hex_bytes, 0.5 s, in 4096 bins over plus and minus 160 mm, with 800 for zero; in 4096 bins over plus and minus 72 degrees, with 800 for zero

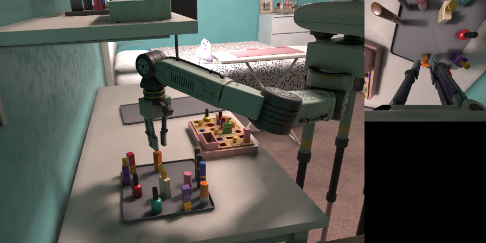R -92 423 836, 0 100 1, -83 1 -56, 23. Base. Camera 1344, -2 39 92, 100 4 0

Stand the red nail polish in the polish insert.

AB0CEC8A18038017D4CE7800800800
